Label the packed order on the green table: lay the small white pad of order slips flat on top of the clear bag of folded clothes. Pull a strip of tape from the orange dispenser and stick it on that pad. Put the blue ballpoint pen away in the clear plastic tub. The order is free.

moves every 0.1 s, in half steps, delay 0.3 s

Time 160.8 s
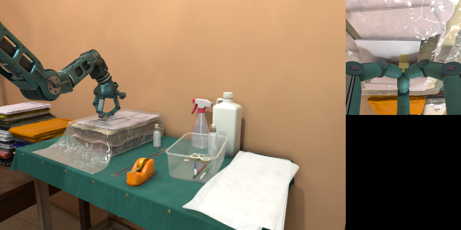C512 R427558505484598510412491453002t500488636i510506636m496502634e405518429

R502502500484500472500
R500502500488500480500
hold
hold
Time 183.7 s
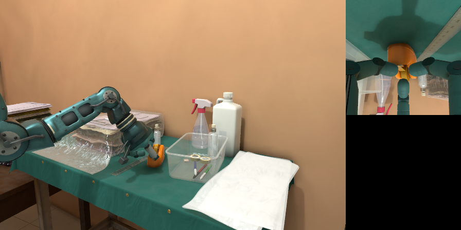C512 R480576449526575561434467568020t500482637i516509636m484509636e405544383

R513504526481480504500
R506504513490488503500
hold
hold
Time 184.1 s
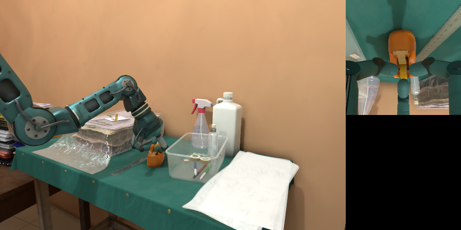C512 R483575455510586550423474559020t500482637i516509636m484509636e417537394

hold
R500510500500502498500
R502518502
R500520502
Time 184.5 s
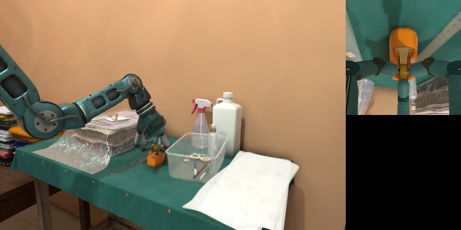C512 R484575457506588547421476556020t500482637i516509636m484509636e419535396

R500514500
R500510500
hold
Rt500499500
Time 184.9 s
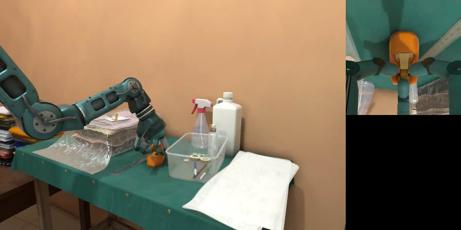C512 R484578457507588546421477557020t500482637i516509636m484509636e418536396

hold
Rm499500501
Rm499500502
Rt500503499i498499500m501499501
Rt500505500i496498500m503498501
Rt500505500i496498500m504498501
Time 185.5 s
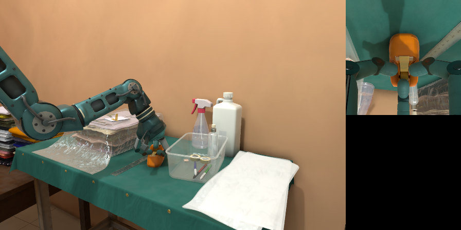C512 R484579457507588547421477557020t500481637i516509636m485509635e418536396

Rt500504500i496497500m504498500
Rt500504500i500500499m504498501
Rt500504500i501500500m504498500
Rt500499500m504498500
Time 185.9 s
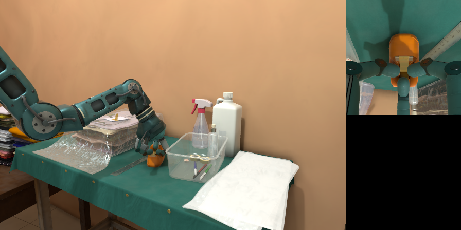C512 R484579457507588547421477557013t500486637i513508637m488507636e418536396

Rm505497500
Rt500501499m502499500
R500500500t500504498i497498498m502499498
Rt500505498i495497497m502499497
